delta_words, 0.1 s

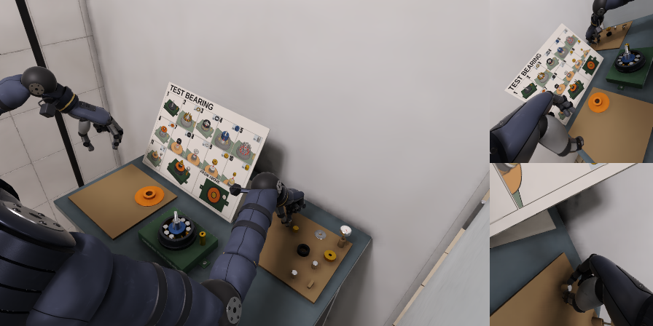R 172 706 648, 31 94 -14, 39 0 92, 4, tips 15 32 124, 16 58 125, 6 44 74, -10 40 65, -21 39 59. L -370 554 760, 0 100 0, -94 0 -34, 47, tips 15 -16 125, 24 -78 126, 7 -78 125, -10 -40 66, -21 -39 59. Base. Camera 1568, 4 62 79, 100 -6 0

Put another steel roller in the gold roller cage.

R left 3 up 22 tipaway 0 close 4t501506499i501495500m500500498r500500498l500500497 L right 0 open 1t500500500i500501500m500500500r500500500l500500500 B500500500
